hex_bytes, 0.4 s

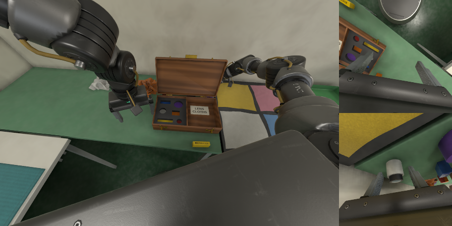R 289 579 672, -59 76 27, -41 0 -91, 64. L -126 366 241, 0 100 0, -96 0 -29, 110. Base. Camera 612, 0 83 56, 100 0 0

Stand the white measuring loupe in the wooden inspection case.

8027FD7F780480E7FDFF4800800800800800800000800800800
